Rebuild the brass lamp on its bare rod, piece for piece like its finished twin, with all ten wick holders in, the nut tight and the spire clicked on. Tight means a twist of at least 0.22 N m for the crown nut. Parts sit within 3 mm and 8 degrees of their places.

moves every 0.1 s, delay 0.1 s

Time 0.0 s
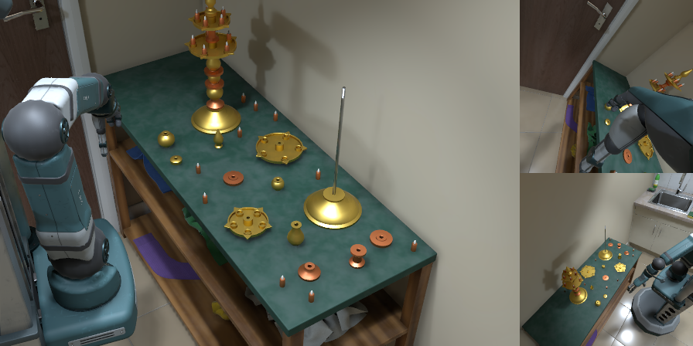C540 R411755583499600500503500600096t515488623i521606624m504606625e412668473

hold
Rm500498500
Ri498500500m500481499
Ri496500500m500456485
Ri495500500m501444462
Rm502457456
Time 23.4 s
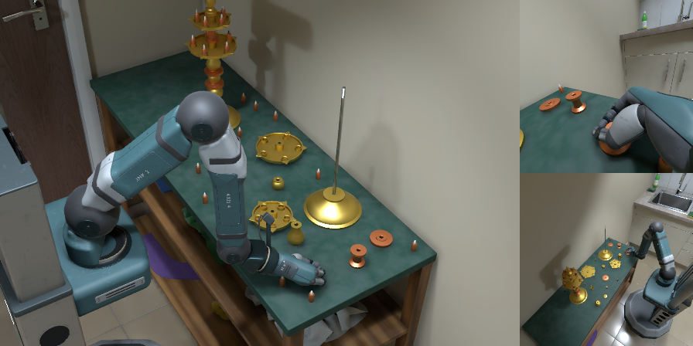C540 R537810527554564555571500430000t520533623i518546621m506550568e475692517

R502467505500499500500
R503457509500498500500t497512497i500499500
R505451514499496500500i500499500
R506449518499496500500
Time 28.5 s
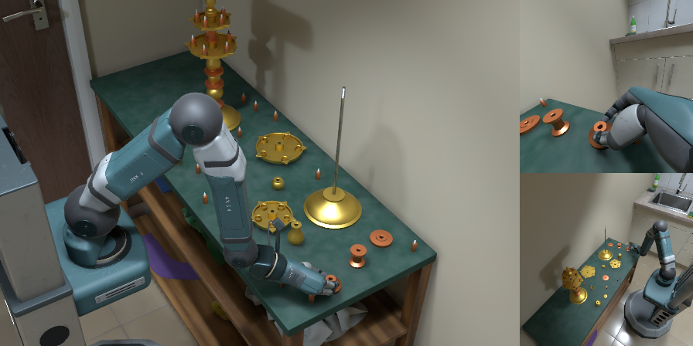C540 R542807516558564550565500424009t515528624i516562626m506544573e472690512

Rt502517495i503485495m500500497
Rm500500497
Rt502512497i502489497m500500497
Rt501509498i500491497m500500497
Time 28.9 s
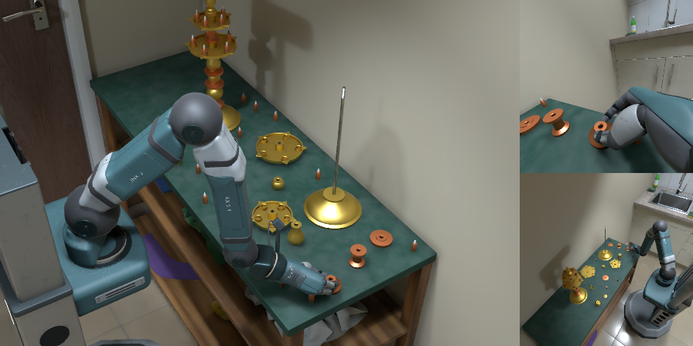C540 R542807516558564550565500424008t515529624i516562626m506544569e472690512

Rm500500497
R500496500i501491497m500500497
R500490500m500500497
R500479502t502511497i502490497
R501468506500499500500t502512497m500501498
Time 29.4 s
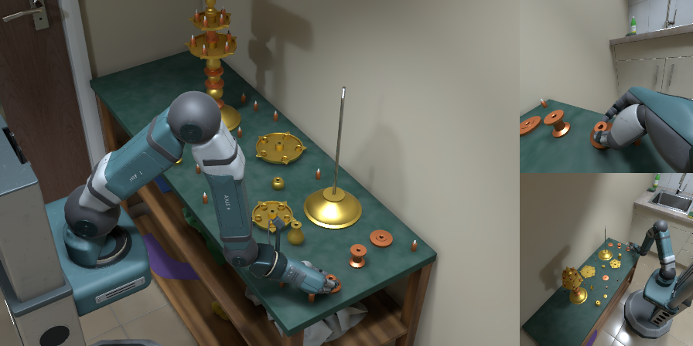C540 R542805516558564550565500424009t514529624i515562625m506544565e471688512

R501458511500497500500t503514496i502488496
R502452517500496500500t503515496i502486496
R502449522500495500500t503517495i502485495
R503449524500494500500
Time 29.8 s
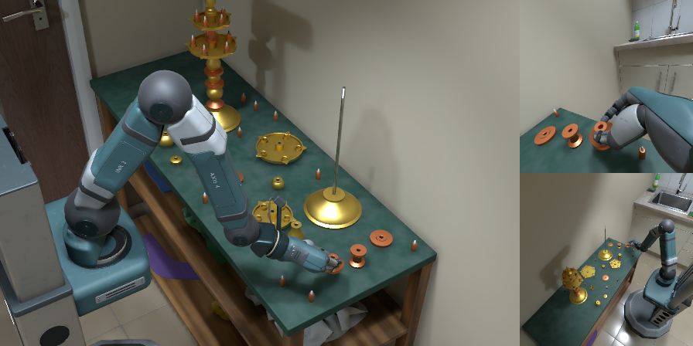C540 R542789520557564552568500426009t515529624i516562625m506545563e456677514

R503448526500494500500i502484494
R503449526500494500500
R503449527500494500500
R503450527500494500500
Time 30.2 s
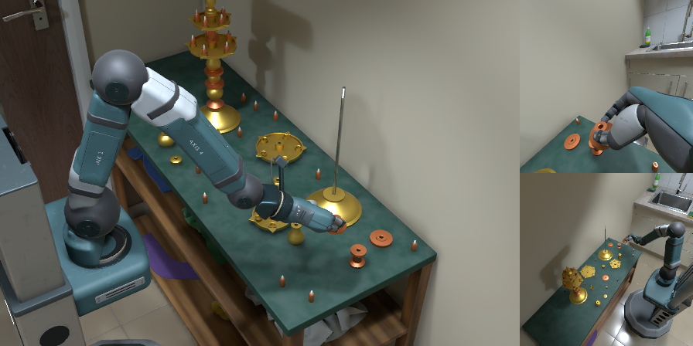C540 R543768530552564556573500432009t515529624i515562625m506545563e436669517

R503450527500494500500
R503450528501494500500
R503450529501494500500
R503450529500494500500
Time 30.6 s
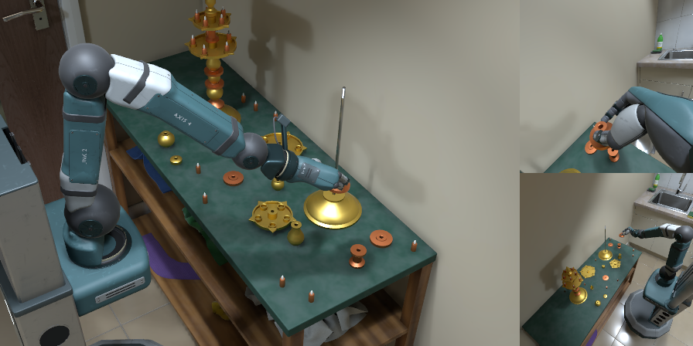C540 R545747542547564560579500438009t515529624i515562625m506545563e423667517

R504451530500494500500
R504452531500494500500
R503454534500493500500
R503456536500493500500
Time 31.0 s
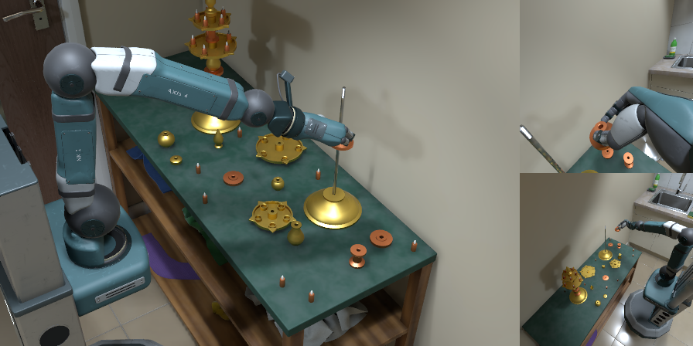C540 R546729552542565563583500444009t515529624i515562625m506545563e417666516

R504460539501493499500
R504465541501493499500
R503474539500493500500
R502484534500494500500
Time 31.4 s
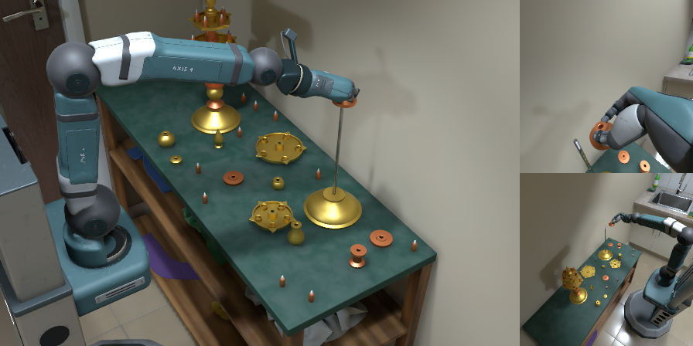C540 R548711567536564567588500453009t515529624i515562625m506545563e419667517

R502494526501496500500
R501504516501497500500
R500508508
R499506504
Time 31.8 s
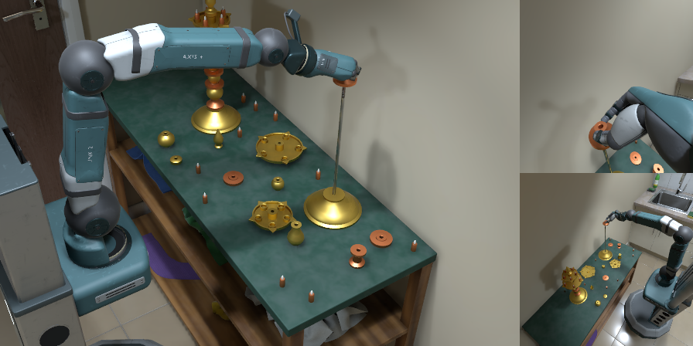C540 R549707580530565570592500460009t515529624i515562625m506545563e424667520

R499502502
hold
hold
hold
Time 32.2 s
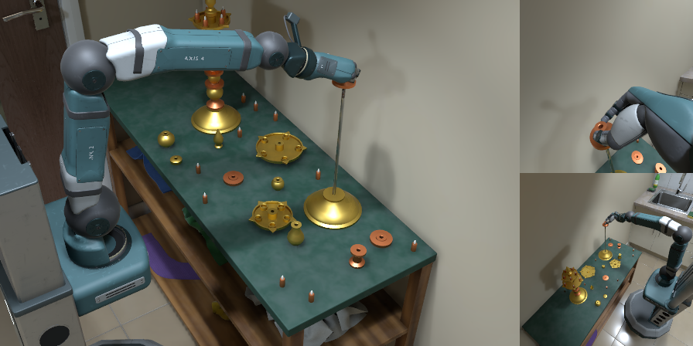C540 R549708581530564570592500461009t515529624i515562625m506545563e424667520

R500500500
R500502500
R500504500
R501504501
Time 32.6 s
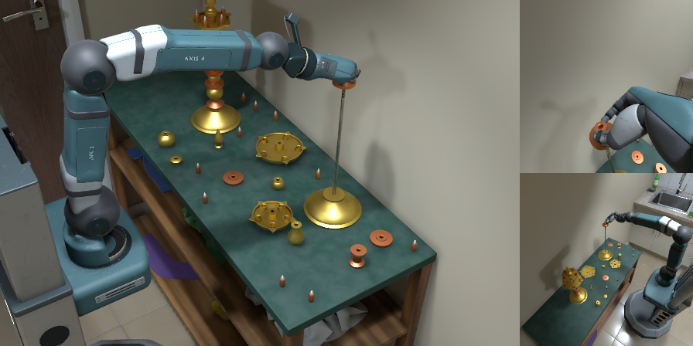C540 R549709581530564571592500461009t515529624i515562625m506545563e424667520

R501504501
R500504500
R499504499
R499504499
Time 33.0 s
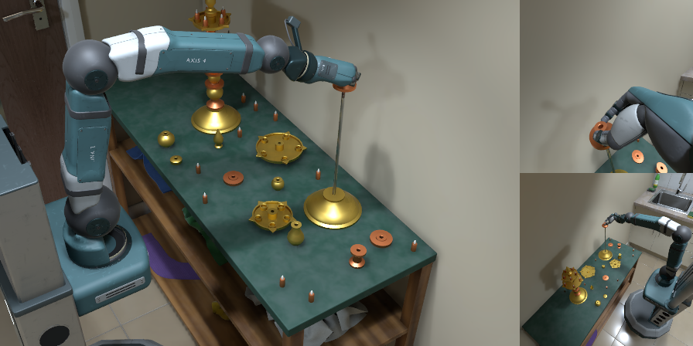C540 R549711582530564571592501461009t515529624i515562625m506545563e425667520

R500504500
R500504500
R500504500
R500504500
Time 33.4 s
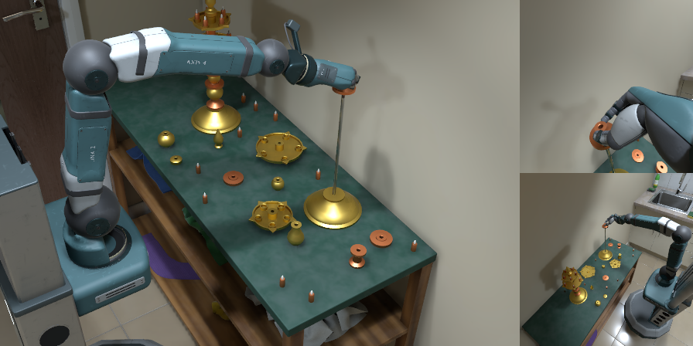C540 R549713581530564571592500461009t515529624i515562625m506545563e425667520

R500503500
hold
hold
hold
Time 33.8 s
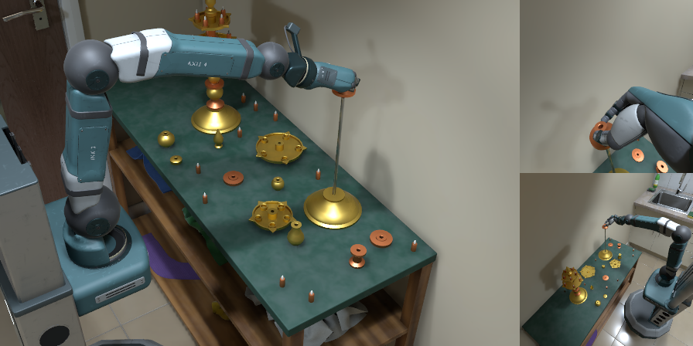C540 R549714582530564571592500461009t515529624i515562625m506545563e426667520

R500508500
R500517500
R500528500
R499535500
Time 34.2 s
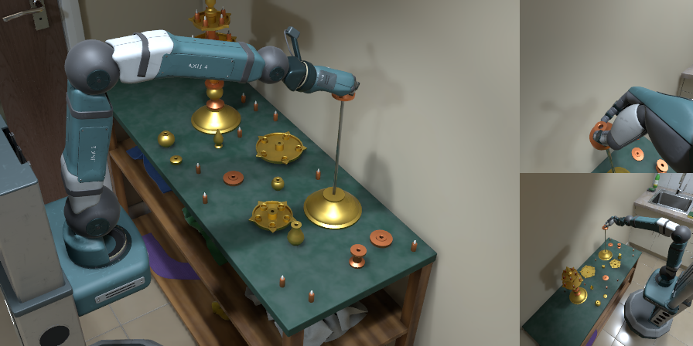C540 R549717582530564571592500461009t515529624i515562625m506545563e426667521

R500540500
R500542500
R500544500
R500544500
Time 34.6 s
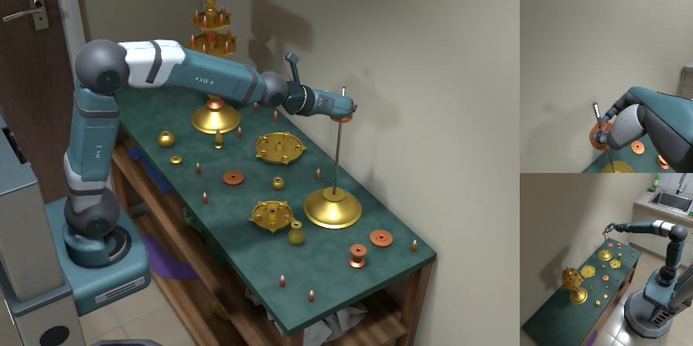C540 R549734581530564571592500461009t515529624i515562625m506545563e431668523

R500544500
R500545500
R500545500
R500544500
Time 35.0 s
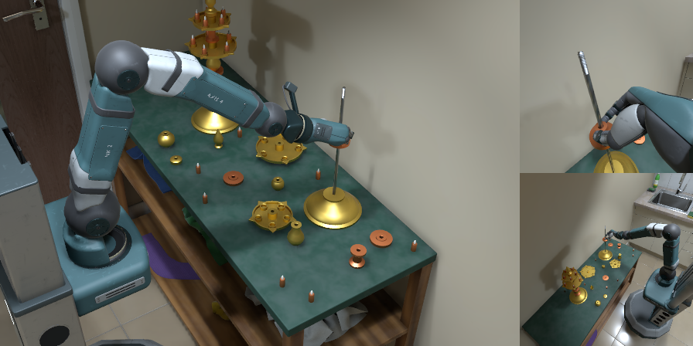C540 R549753582530564571592500461009t515529624i515562625m506545563e439671526

R500544500
R500544500
R500544500
R500543500
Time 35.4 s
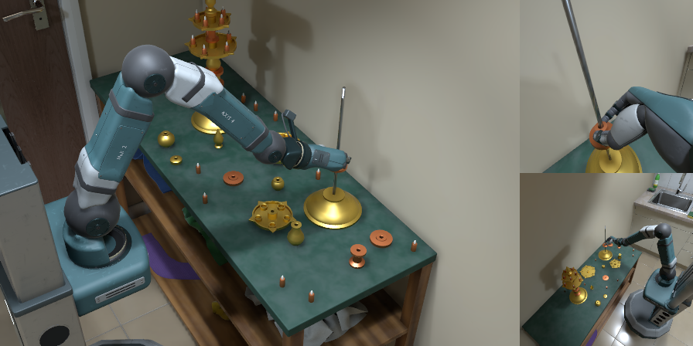C540 R549772582530564571592500461009t515529624i515562625m506545563e451676531

R500539500
R500534500
R500524499
R500516499
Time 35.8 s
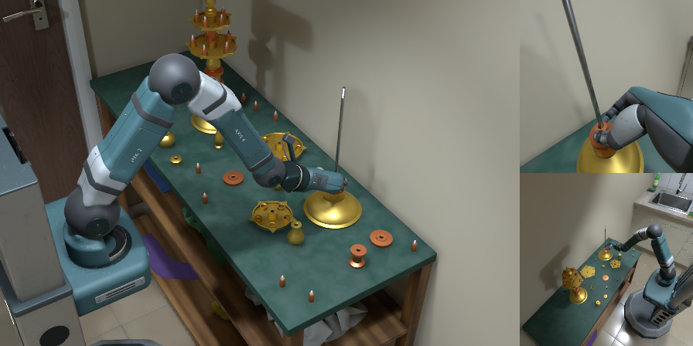C540 R549787582530564571592500461009t515529624i515562625m506545563e461684535

R500507500
hold
Rt501516495
R500500500
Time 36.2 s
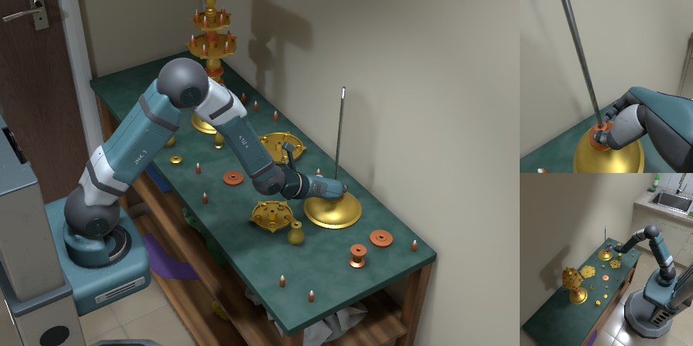C540 R549793581530564571592500461009t515529624i515562626m506545563e464686536

Rt501512497i502488497
Rt501504499i501496499
Rt500499500i500501500
Rt500497500i500503500
Rt500495500i500505500
Rt500483500i500518500m500499505
Rt500478500i500524500m500499504
Rt500482500m500499508
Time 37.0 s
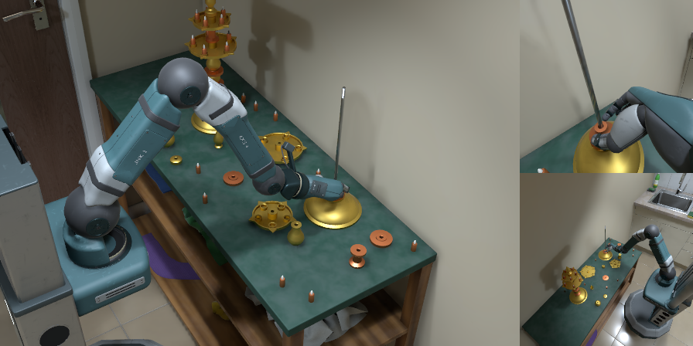C540 R549793582530564571592500461025t515519625i515574626m506544565e464686536

Rt500491500m500499507
Ri500503500m500500506
Rm500500504
hold
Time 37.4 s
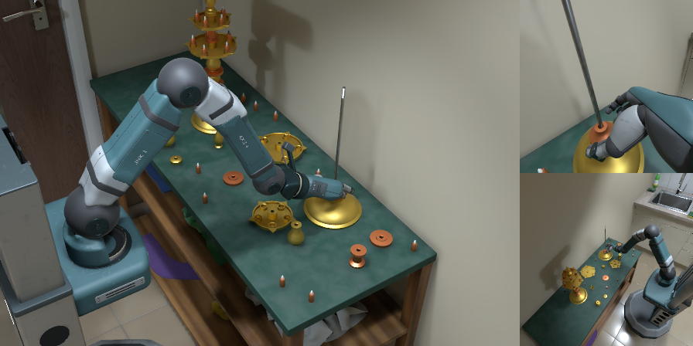C540 R549793582530564571592500461045t515505625i515589626m506543572e464686536

R499499499
R493492492
R485485487500501500500
R473484489
R463488497501498501500
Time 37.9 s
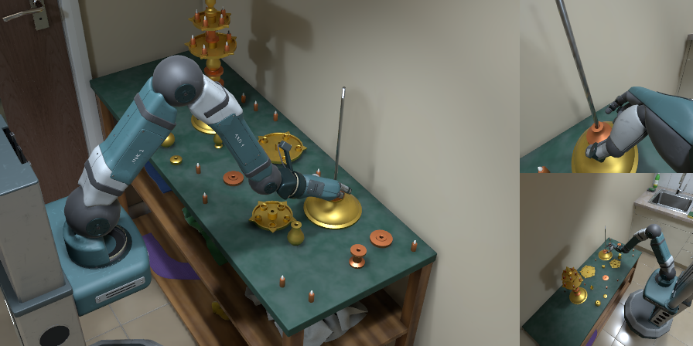C540 R546790579531564570592500460046t515505625i515589626m506543574e461683535

R455493509501495501500
R451498520501493501500
R450502527501491501500
R451503531501489501500
